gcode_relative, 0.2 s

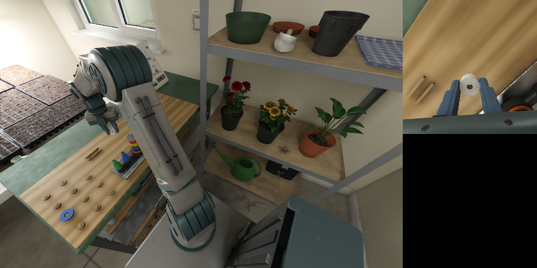R 588 -85 937, -1 -1 -100, -61 -79 1, 28. Base. Camera -32 85 1459, 37 -55 -75, -83 -56 0

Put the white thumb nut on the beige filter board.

G91 G1 X-0.1 Y-0.4 Z-35.9 A0.0 B0.2 C0.5 S0.0
